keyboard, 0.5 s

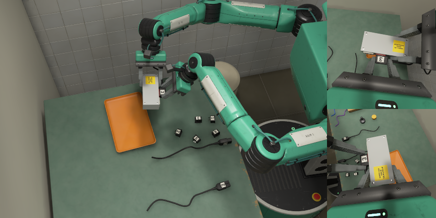R -64 1307 916, -4 84 -54, -100 -8 -5, 60. L -8 1302 877, -60 80 1, -3 -3 100, 36. Camera 1577, -1 85 52, 100 1 0

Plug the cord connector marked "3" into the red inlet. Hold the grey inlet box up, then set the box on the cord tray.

R> d2 f1 q1 x10 L> a8 r1 s1 z10
